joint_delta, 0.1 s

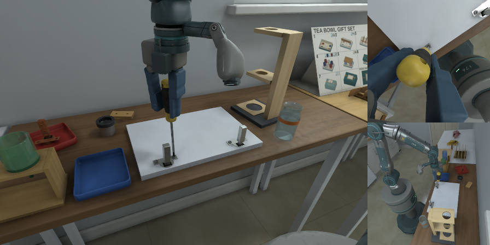R joints -4 7 119 0 53 -115, 447 26 156, 0 0 -100, -88 -48 0, 30. Torso joints 55. Base. Camera 88 210 378, 73 -43 -53, -50 -86 1

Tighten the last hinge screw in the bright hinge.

R501507505501489512491 B500500500
